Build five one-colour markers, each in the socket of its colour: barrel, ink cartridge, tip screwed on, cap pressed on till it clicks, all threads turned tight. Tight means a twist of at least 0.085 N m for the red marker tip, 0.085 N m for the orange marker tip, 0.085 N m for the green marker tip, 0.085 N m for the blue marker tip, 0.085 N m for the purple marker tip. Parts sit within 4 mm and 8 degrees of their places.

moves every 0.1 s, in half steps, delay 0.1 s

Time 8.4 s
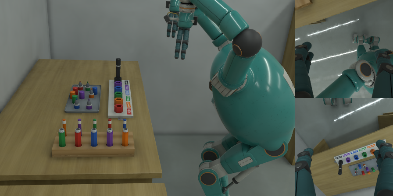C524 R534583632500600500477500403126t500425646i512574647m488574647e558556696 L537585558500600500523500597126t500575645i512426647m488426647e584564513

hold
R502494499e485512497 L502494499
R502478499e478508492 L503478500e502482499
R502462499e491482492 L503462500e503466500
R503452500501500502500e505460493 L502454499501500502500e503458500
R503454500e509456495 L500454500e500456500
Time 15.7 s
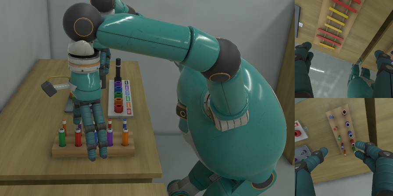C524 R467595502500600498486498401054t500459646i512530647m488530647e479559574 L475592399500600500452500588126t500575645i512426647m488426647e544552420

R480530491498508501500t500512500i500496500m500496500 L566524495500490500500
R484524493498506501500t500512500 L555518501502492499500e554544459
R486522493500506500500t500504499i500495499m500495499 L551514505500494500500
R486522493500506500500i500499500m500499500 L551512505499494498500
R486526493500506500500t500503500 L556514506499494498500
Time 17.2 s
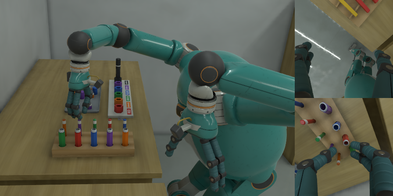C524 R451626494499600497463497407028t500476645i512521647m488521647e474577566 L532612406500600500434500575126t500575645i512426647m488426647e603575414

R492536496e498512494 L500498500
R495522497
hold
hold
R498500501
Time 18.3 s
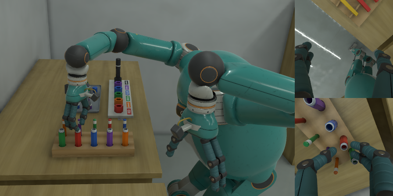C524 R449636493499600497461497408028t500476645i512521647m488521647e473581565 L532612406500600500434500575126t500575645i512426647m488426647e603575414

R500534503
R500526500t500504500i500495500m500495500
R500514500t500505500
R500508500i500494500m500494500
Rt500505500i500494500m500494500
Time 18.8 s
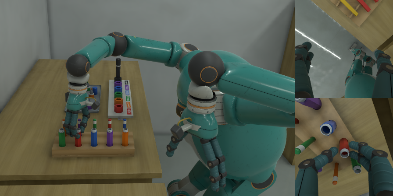C524 R449643493499600497460496408020t500480645i512518647m488518647e471585567 L532612406500600500434500575126t500575645i512426647m488426647e603575414

Rt500505500i500494500m500494500
Rt500505500i500494500m500494500
Rt500502499i500498499m500498499
Rt500507497i500495497m500495497
Rt500512495i500491496m500491496
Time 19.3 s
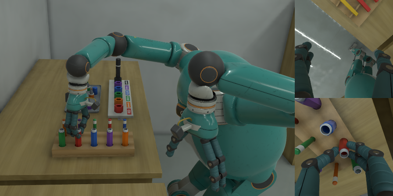C524 R449643493499600497460496408014t500483646i512514647m488513647e471585567 L532612406500600500434500575126t500575645i512426647m488426647e603575414

Rt500513495i500490496m500490496
hold
Rt500512495
hold
R502494499
R502464499
R500428500
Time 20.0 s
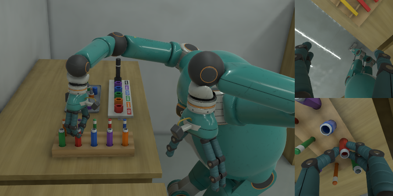C524 R449643493499600497460496408011t500485645i512513646m488512646e471585567 L532612406500600500434500575126t500575645i512426647m488426647e603575414

R501400507e516448497
R505390516503496500500e520440502
R512404540502492499500e510448531
R519432564500488500500e495464566
R525466591500484500500e486478597
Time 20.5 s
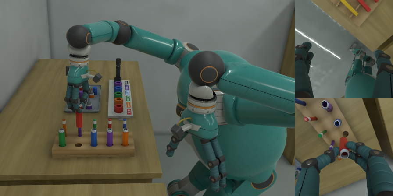C524 R450619497499600497463497407011t500485645i512513646m488512646e475572569 L532612406500600500434500575126t500575645i512426647m488426647e603575414

R529488608502480499500e488488618
R531510617500478497500e492502626
R534524617500476497500e499512625
R532534616502478499500
R531538614502478499500
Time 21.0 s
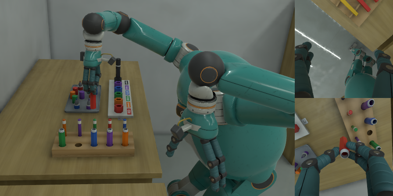C524 R458617529499600497483496402011t500485645i512513646m488512646e473571607 L532612406500600500434500575126t500575645i512426647m488426647e603576414

R531540614503478497500
R531540614502478496500e535524613
R531540611500478497500e546520607
R530540610502480499500e555520602
R526532592502482499500
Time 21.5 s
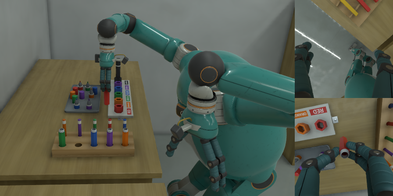C524 R467628560500600497503497400011t500485645i512513646m488512646e483578637 L532611406500600500434500575126t500575645i512426647m488426647e603576414

R520524569502486499500
R510512538
hold
hold
hold
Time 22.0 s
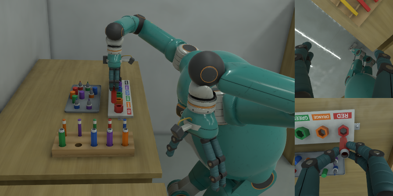C524 R470632572501600498511497401011t500485645i512513646m488512646e490580646 L532611406500600500434500575126t500575645i512426647m488426647e603576414

R514502501499500498500
R527506501
R527506501497502500500
R520506502
R508508501
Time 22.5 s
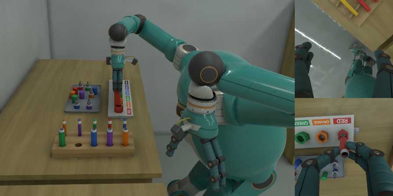C524 R474633572501600497511496401011t500485645i512513646m488512646e491580647 L532612406500600500434500575126t500575645i512426647m488426647e603576414

R503512500
R500514500
R500516500
R500520500
R500524500
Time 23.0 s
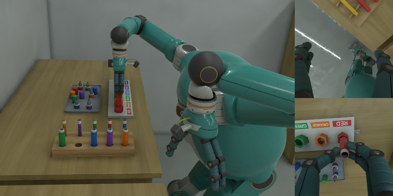C524 R476636573501600496510496401011t500485645i512513646m488512646e491581648 L532612406500600500434500575126t500575645i512426647m488426647e603576414

R500524500
R500522500
R500516500
R500510500
R500506500
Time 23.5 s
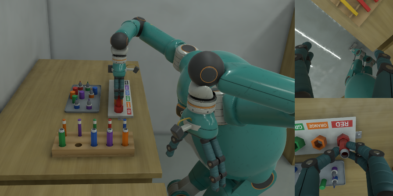C524 R476642573501600496510496401011t500485645i512513646m488512646e491583648 L532612406500600500434500575126t500575645i512426647m488426647e603576414

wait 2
Rt500506498i500495499m500495499
R500504500t500499500i500499500m500499500
R500502500t500498500i500501500m500501500
Rt500497500i500503500m500503500
R500500500t500497500i500504500m500505500
R500494500t500494500i500509500m500509500
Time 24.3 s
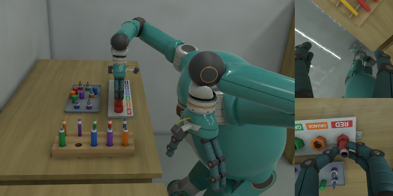C524 R476643572501600496510496401014t500482645i512514647m488514646e491584648 L532612406500600500434500575126t500575645i512426647m488426647e603576414

R499462498i500508500m500508500
R501432492500498500500t500498500i500505500m500505500e503470495
R506428467500494500500e484466471
R511444437500488500500e460472442
R514466403500480500500e440478414
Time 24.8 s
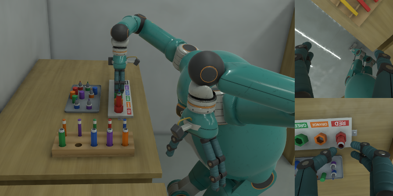C524 R476631569501600496512496401028t500477645i512522647m488522647e490579645 L532611406500600500434500575126t500575645i512426647m488426647e603575414

R519484378500474500500e431482384
R523500367500472500500e434488368
R522510366500472500500t500499500e446496364
R522516366498472501500e460500362
R523520367498472501500e473506362
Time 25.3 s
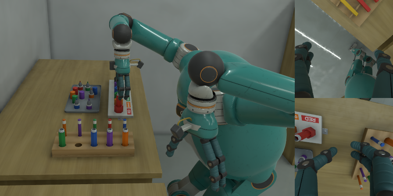C524 R482628538502600497535497406027t500477645i512522647m488522647e473574614 L532611406500600500434500575126t500575645i512426647m488426647e603575414

R522520369498472501500e487506364
R522520371498474501500
R518518390498478501500
R516512415498482501500
R508506452498490501500
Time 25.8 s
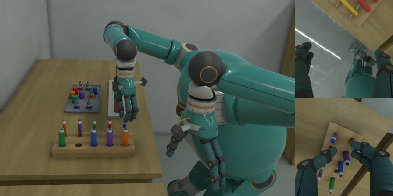C524 R488633504502600498556497417028t500477645i512522647m488522647e470577578 L532612406501600500434500575126t500575645i512426647m488426647e603575414

R501502486498496501500
hold
hold
R500508503
R498520504
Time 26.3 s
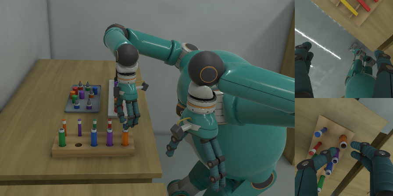C524 R489634498502600498560497420028t500477645i512522647m488522647e471578572 L532612406500600500434500575126t500575645i512426647m488426647e603575414

R497530503
R498536501
R501532502
R500526500t500504500i500496500m500496500e497510503
R500516500i500495500m500495500e500502497
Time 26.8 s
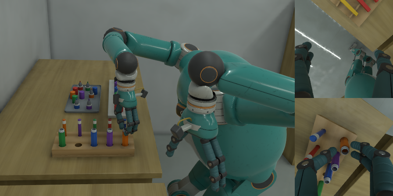C524 R489642498502600497560497420028t500477645i512522647m488522647e470582573 L532612406500600500434500575126t500575645i512426647m488426647e603576414

R500506500t500504500i500495500m500495500
R500502500t500504500i500495500m500495500
Rt500504500i500495500m500495500
Rt500504500i500495500m500495500
Rt500502500i500495500m500498500
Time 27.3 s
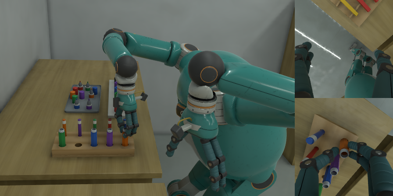C524 R488643498502600497560497420015t500483645i512515647m488515647e470582573 L532611406500600500434500575126t500575645i512426647m488426647e603576414

Rt500501500i500499500
Rt500505498i500496498m500495498
Rt500510496i500493497m500492497
Rt500513495i500491496m500489496
Rm500490496
Rt500512495i500491496
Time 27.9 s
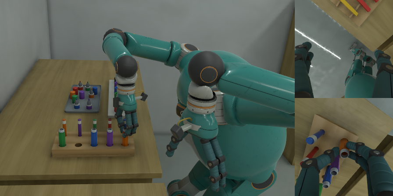C524 R488643498502600497560497420011t500484645i512512646m488514646e470582573 L532612406500600500434500575126t500575645i512426647m488426647e603576414

R500492500
R500458500
R500418500i500491497
R500396500
R499398506e518446506
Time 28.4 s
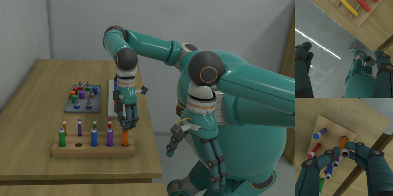C524 R488634498502600497560497420010t500485645i512512646m488513646e471578573 L532612406500600500434500575126t500575645i512426647m488426647e603576414

R494424528500504500500e510458528
R487454557502510499500e500474557
R478470593502516499500
R475474618502520499500
R473480631502522499500
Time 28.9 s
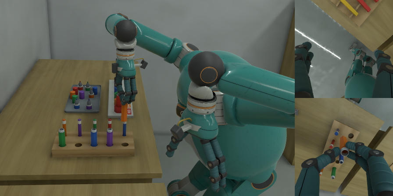C524 R486616510502600497555497416010t500485645i512512646m488513646e473569585 L532612406500600500434500575126t500575645i512426647m488426647e603576414

R473482631502522499500e513502634
R473486631502522499500e528498629
R473488631502522499500
R473494631502522499500
R471500632502522499500
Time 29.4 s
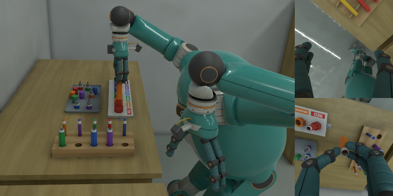C524 R477611549502600497534497406010t500485645i512512646m488513646e480571627 L532612406500600500434500575126t500575645i512426647m488426647e603576414

R473510631502522499500e564520607
R474524627502522499500e572520598
R476550616503520500500
R479572597503516500500
R487582563502510499500
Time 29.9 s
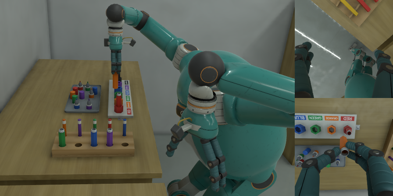C524 R470617580502600497516497401010t500485645i512512646m488513646e495577650 L532612406500600500434500575126t500575645i512426647m488426647e603576414

R494578531502506499500
R497548513
R500516503
hold
hold
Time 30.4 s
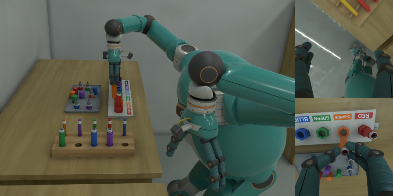C524 R469632589503600498511498401010t500485645i512512646m488513646e502582657 L532611406500600500434500575126t500575645i512426647m488426647e603576414

R511498501497494500500
R523498502496488498500
R524502504496490498500
R517506502497492500500
R508508501
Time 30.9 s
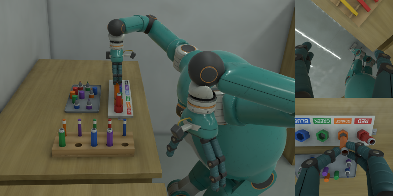C524 R472632590503600496517496402010t500485645i512512646m488513646e504582658 L532612406500600500434500575126t500575645i512426647m488426647e603576414

R503510500
R500514500
R500516500
R500520500
R500524500
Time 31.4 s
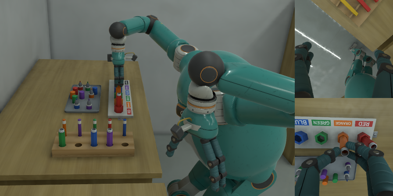C524 R473635590503600496519495402010t500485645i512512646m488513646e505582659 L532612406500600500434500575126t500575645i512426647m488426647e603576414

R500526500
R498524501
R497520500
R497514500
hold
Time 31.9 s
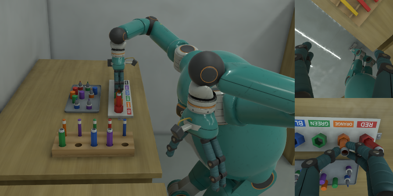C524 R473641590503600496518495402009t500485644i512512646m488512646e505584659 L532611406500600500434500575126t500575645i512426647m488426647e603576414

hold
Rt500508497i500493498m500494498
R497508500t500503499i500498499m500498499
Rt500499500i500501500m500501500
Rt500498500i500502500m500502500
Rt500497500i500503500m500504500
R499498498t500496500i500504500m500505500
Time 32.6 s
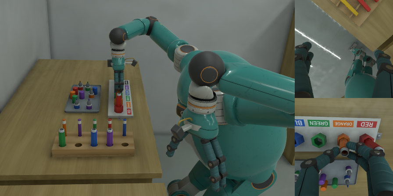C524 R473641590503600495519495402013t500483645i512513646m488513645e505584659 L532612406500600500434500575126t500575645i512426647m488426647e603576414

R499466498t500494500i500509500m500508500
R496434493500502500500i500509501m500507501
R489432468500506500500t500498501i500505501m500504501e469478471
R478446438500510500500
R463464407500514500500
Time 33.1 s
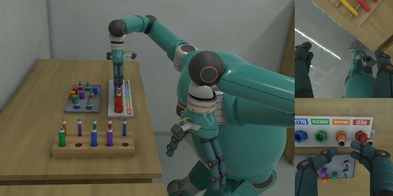C524 R472631587503600495517495402028t500477645i512522647m488522646e502581657 L532611406500600500434500575126t500575645i512426647m488426647e603576414

R455482385501520502500
R452494374501522502500
R452500374500522503500e423492387
R450506376500520503500t500499500e436494384
R450510376500520503500e448494380
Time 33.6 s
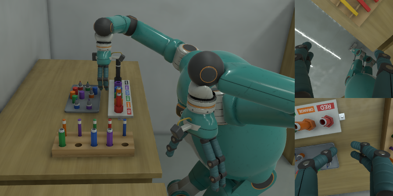C524 R461626557502600496499496400027t500477646i512522647m488522646e479579631 L532611406500600500434500575126t500575645i512426647m488426647e603575414

R452514374500522503500
R452514374500522503500
R450516376500520503500
R448514377500520503500
R451514380500520503500e506506361
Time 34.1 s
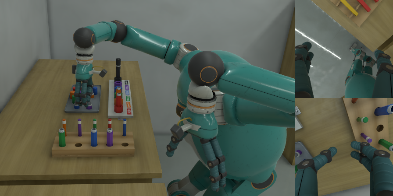C524 R448629523501600497480497402028t500477646i512522647m488522646e468580596 L532612406500600500434500575126t500575645i512426647m488426647e603575414

R455514385500520503500e520510363
R459510399498516504500e528514374
R464510418498514504500e536516383
R477504449
R489502480498502501500
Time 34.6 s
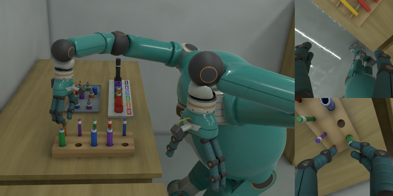C524 R437633494499600498463498407028t500477646i512522647m488522646e474583559 L532612406501600500434500575126t500575645i512426647m488426647e603576414

hold
hold
hold
R500500500
R500502500
